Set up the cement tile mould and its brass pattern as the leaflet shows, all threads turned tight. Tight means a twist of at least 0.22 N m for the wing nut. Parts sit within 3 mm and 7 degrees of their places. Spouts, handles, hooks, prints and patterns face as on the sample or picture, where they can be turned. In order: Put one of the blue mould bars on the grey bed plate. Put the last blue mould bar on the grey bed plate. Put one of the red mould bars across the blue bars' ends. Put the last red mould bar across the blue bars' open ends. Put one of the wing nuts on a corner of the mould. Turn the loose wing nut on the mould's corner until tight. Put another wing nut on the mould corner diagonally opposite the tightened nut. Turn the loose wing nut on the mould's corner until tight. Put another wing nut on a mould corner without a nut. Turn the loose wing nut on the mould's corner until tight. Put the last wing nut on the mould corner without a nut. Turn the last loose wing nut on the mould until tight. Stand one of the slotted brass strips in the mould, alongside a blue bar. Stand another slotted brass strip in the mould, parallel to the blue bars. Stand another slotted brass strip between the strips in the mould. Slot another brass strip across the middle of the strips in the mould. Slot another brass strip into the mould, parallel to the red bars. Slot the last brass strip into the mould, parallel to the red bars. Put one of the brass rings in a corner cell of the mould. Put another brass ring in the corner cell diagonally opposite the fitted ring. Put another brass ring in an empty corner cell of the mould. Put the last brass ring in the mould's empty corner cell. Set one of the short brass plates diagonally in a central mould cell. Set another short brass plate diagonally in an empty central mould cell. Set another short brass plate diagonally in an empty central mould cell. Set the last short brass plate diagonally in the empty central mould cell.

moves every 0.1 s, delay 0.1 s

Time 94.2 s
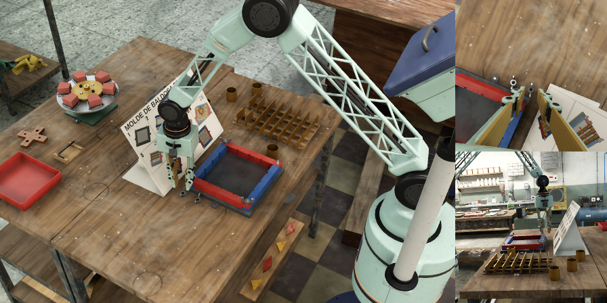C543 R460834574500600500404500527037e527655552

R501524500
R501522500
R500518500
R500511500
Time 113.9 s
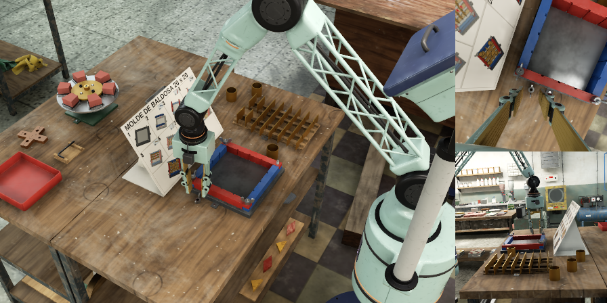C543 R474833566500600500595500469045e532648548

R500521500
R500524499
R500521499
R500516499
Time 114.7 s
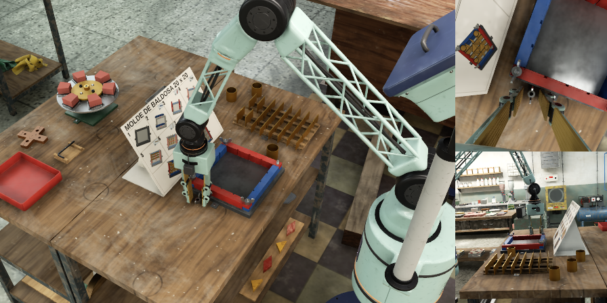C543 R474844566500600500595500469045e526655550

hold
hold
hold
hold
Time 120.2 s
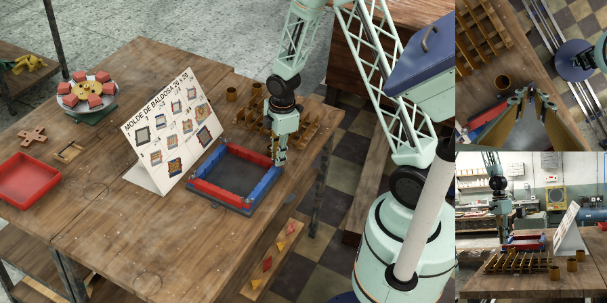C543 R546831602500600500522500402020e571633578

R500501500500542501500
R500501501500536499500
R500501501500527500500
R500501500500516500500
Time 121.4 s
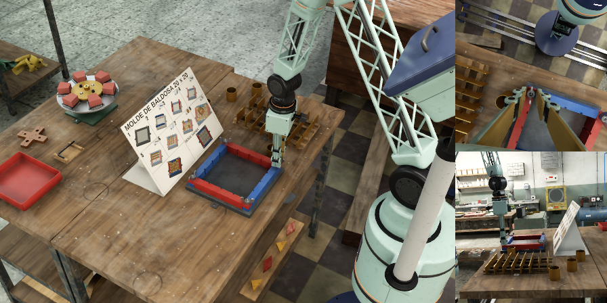C543 R546831602500600500467500406034e571634578

R500498501
R500489502
R502480505
R506480513500497500500
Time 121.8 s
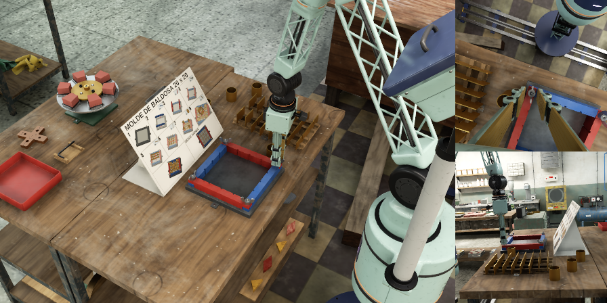C543 R546827603500600500467500406034e574631576

R508489521500494500500
R506496518
hold
hold
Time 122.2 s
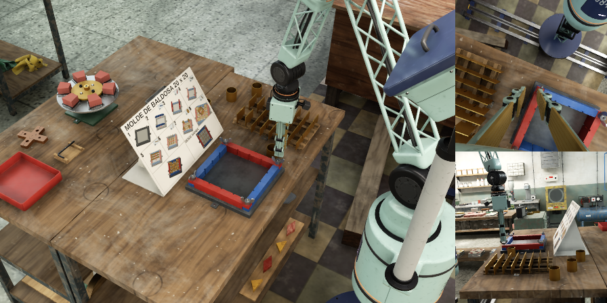C543 R549823610500600500472500404034e579629578

R500501499500500500466
R500500500500500500500
R500500500
hold
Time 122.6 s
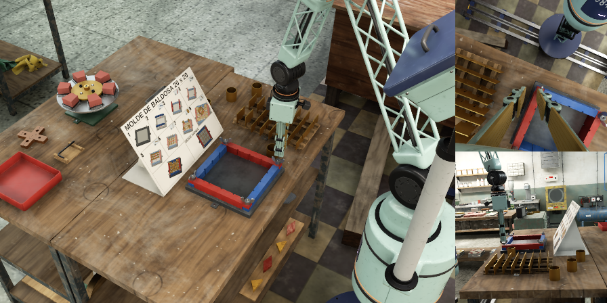C543 R548824609500600500472500404021e579629578

hold
hold
R500501500500499500500
R502509499500494500500
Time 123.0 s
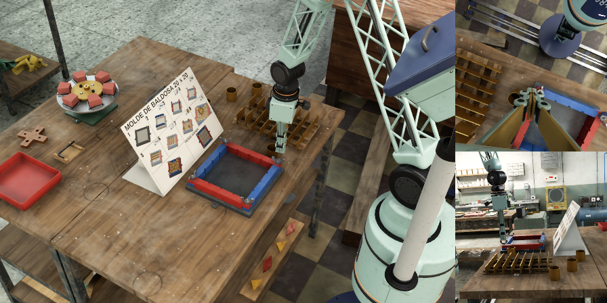C543 R548824609500600500472500404000e579630578

R505516497500488500500
R511515489500485500500
R515506480500484500500
R508501472501484500500
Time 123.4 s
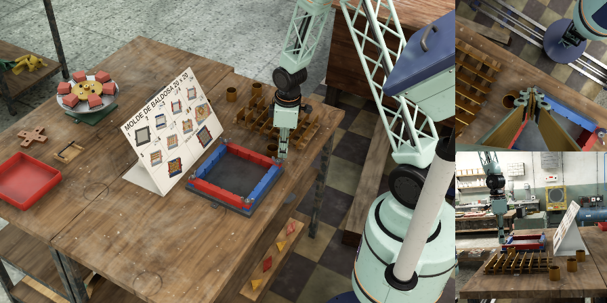C543 R553829605500600500491500400000e577631580

R495500471500484500500
R481500475499485499500
R473500485499485499500
R469500501499484500500
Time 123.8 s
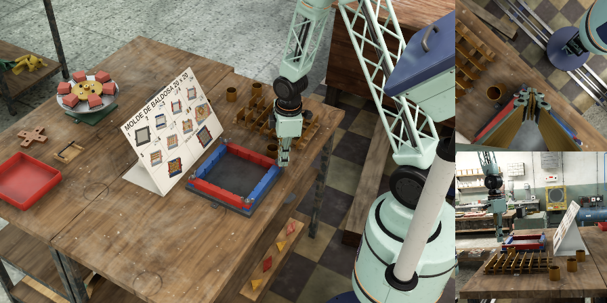C543 R547829596500600501513501401000e572631573

R472500513499484500500
R482501525499485501500
R492502531499485501500
R507500531500484502500
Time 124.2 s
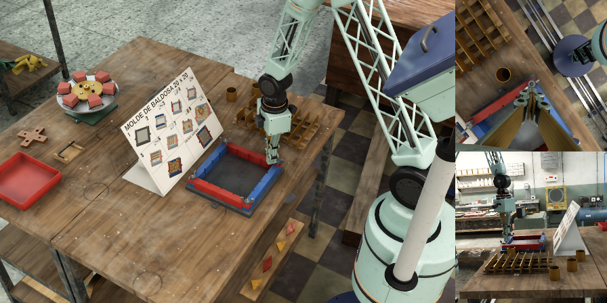C543 R539829603501600499535499406000e569634576

R521499524501484502500
R530500510501485501500
R533500497501485500500
R525500483501484500500
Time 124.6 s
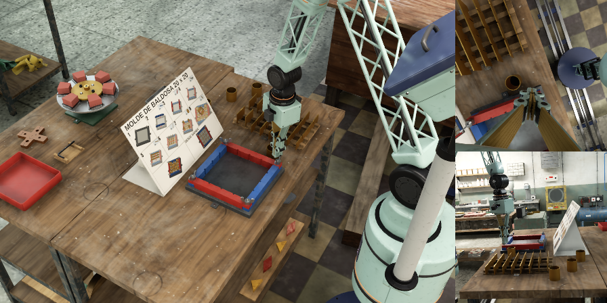C543 R549829609499600499555500416000e576632581

R517501474501484499500
R503500468501484498500
R489500471500485499500
R476500480499485499500
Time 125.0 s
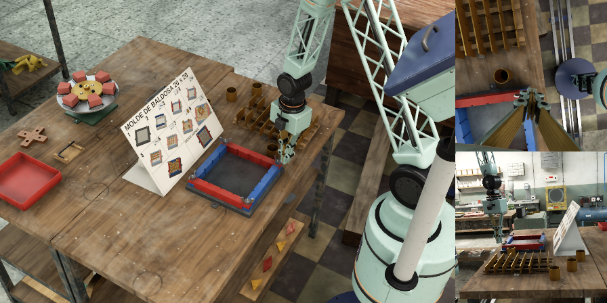C543 R551829598499600501572501431000e575630576

R470500492499484499500
R469500507499484500500
R475500519499485500500
R487500529499485501500
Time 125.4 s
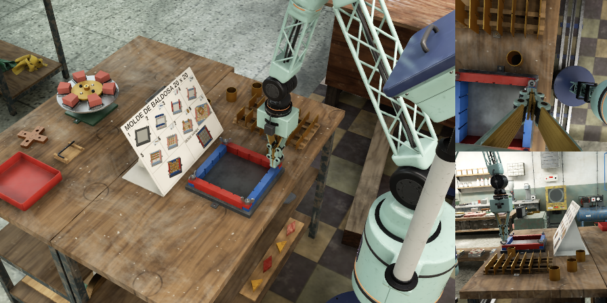C543 R540829599501600500586499448000e569633574

R501501531500484502500
R516500527501484502500
R526500518501485501500
R530500503501485501500
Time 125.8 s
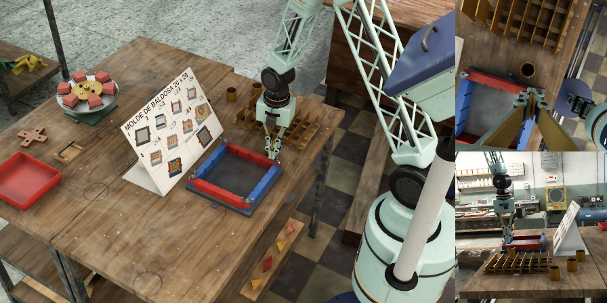C543 R544829609500600499595499469000e573634581

R530500490501485500500
R522500477501484499500
R510499470501484499500
R494500469500484499500
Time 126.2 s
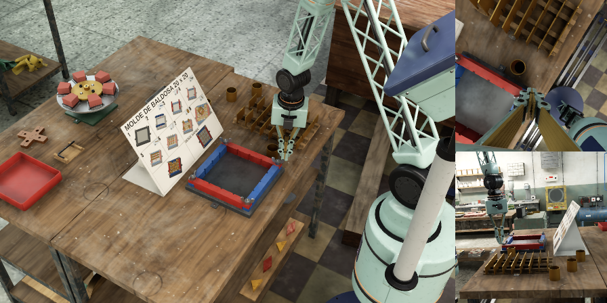C543 R553829602499600500600501491000e577631578

R482500474499484499500
R472500487499485499500
R469500499499485500500
R472500514499485500500
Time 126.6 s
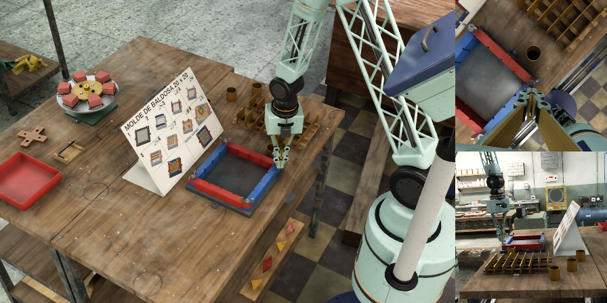C543 R544829596500600501599499513000e570631573

R480501525499484501500
R494500531499484501500
R508500530500485501500
R521500522501485501500
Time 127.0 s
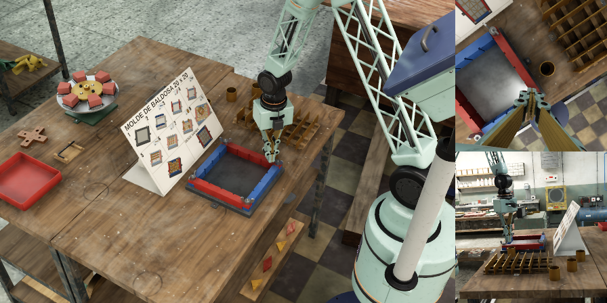C543 R540829607501600499594499535000e570634579

R529500511501485501500
R532500496501484501500
R528500484501484500500
R516500472501484499500
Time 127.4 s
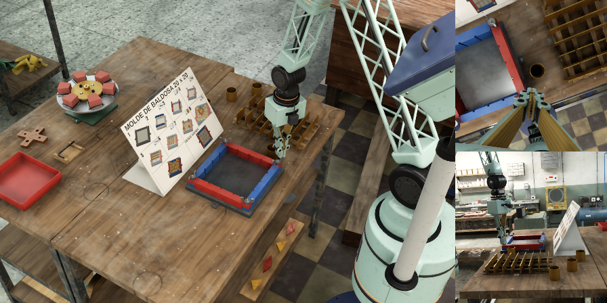C543 R552829607499600499584501555000e577632581

R503500468501485499500
R487500471500485499500
R477500480499484499500
R471500494499484499500
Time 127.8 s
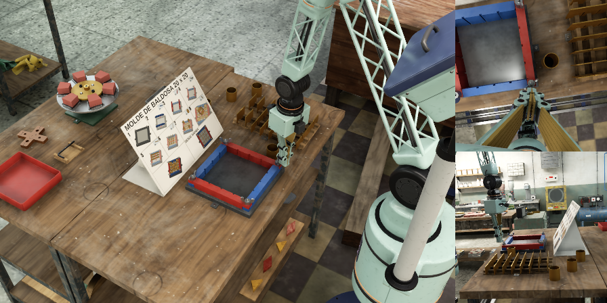C543 R549829596500600501570500572000e573631574

R472499506499484500500
R481494509499485501500
R493490505499485501540
R505488504500485501540
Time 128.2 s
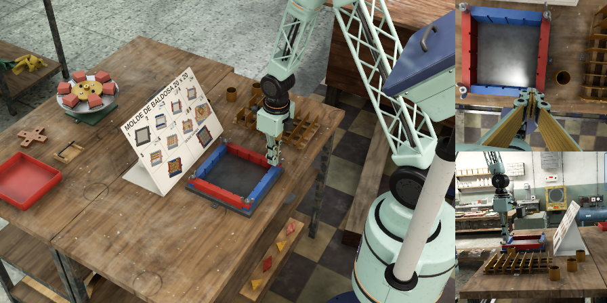C543 R541827598501600500552500585000e571631572

R510491509500485501540
R511496511500487501540
R511500510500491500500
R507506507
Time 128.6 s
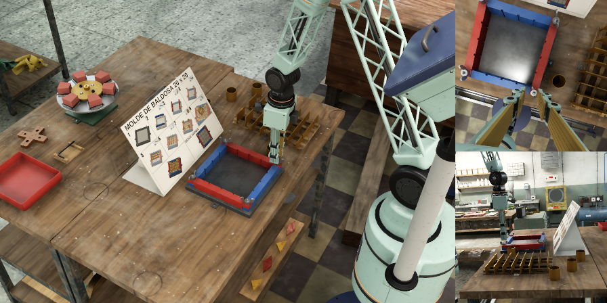C543 R545824601500600500537500593039e575629573

R504511503
R501516501500500500500
R500516500
R500512500
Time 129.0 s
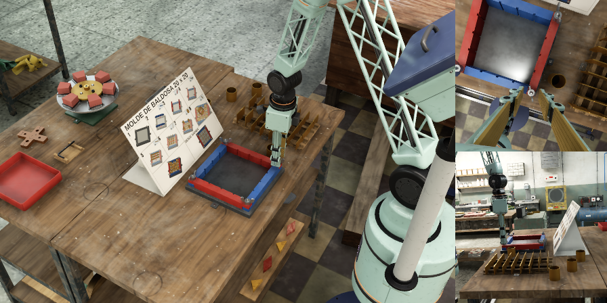C543 R546830603500600499535501594044e572633578

R500507500
hold
hold
hold
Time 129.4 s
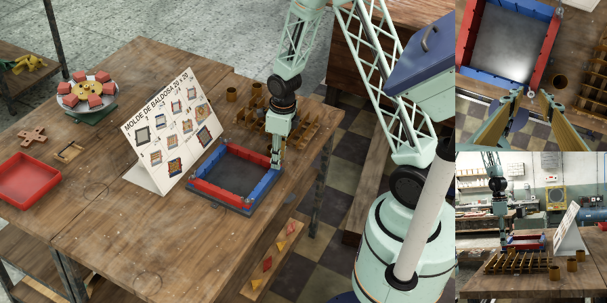C543 R546832603500600499535501594044e571634580

R500500500501500500465
hold
hold
hold
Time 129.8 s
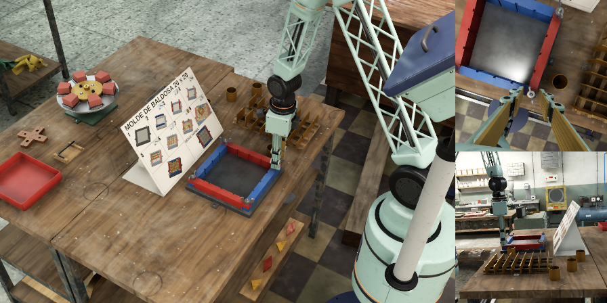C543 R546832603500600500535500594032e570634579

hold
hold
hold
hold
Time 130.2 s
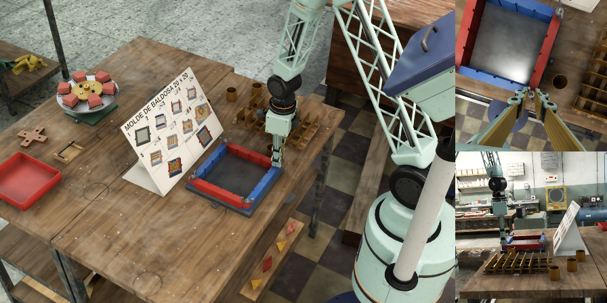C543 R546832602500600500535500594018e570634579

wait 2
R500500500500509500500
R500500500500520500500
R500500500500531500500
R500500500500538500500
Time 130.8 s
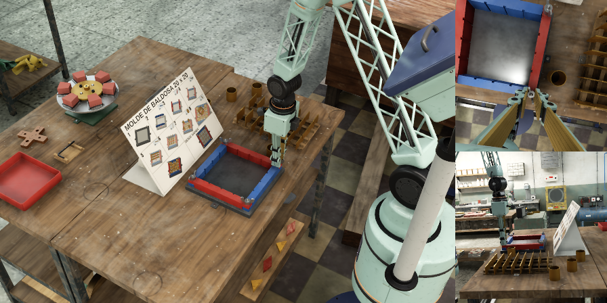C543 R546832602500600500557500582018e570634579

R500500500500541500500
R500500500500540500500
R500500500500536500500
R500500500500532500500
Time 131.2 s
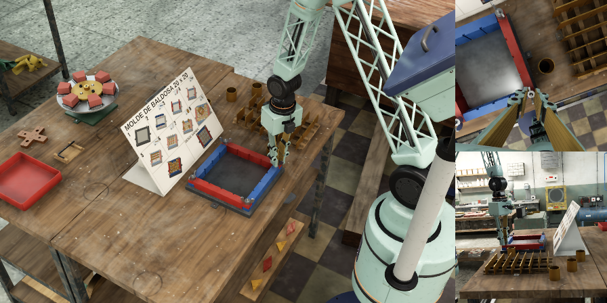C543 R546832603500600500592500539018e570634579

R500500500500529500500
R500500500500529500500
R500500500500529500500
R500500500500528500500
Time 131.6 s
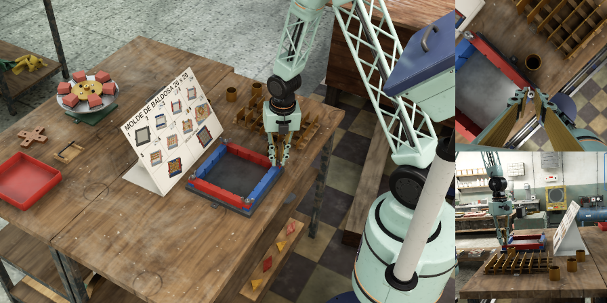C543 R546832603500600500600500499018e570634579

R500500500500522501500
R500500500500516501500
R500500500500495500500
hold
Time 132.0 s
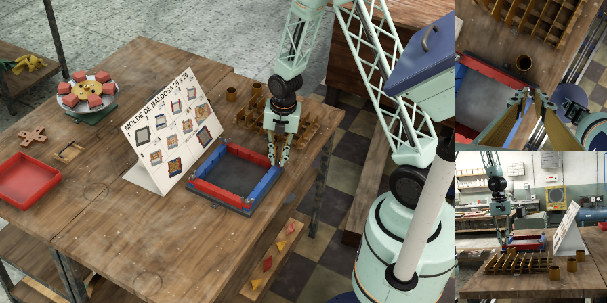C543 R546832603499600500598501479019e571634580

hold
hold
hold
R500500500500499500523
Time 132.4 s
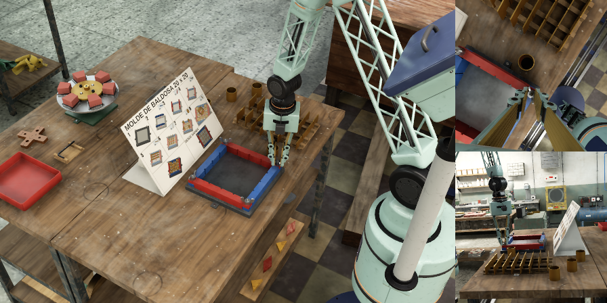C543 R546832602500600500599500486018e570634579

hold
hold
hold
R500500500500499500500
hold
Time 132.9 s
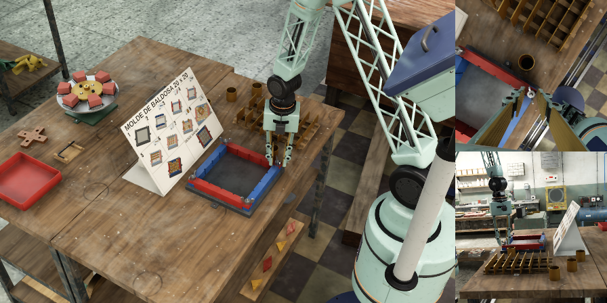C543 R546832603500600500599500487042e570634579

R500496500
R500486500
R501476501
R502470503500501500500
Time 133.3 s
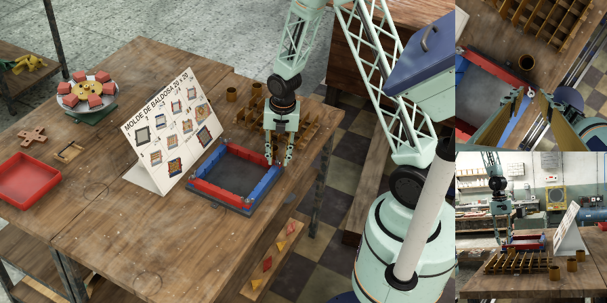C543 R546828603500600500599500488042e574631576

R507474511500502500478
R515484522500505500500
R522494534499508500500
R527499544499510500500
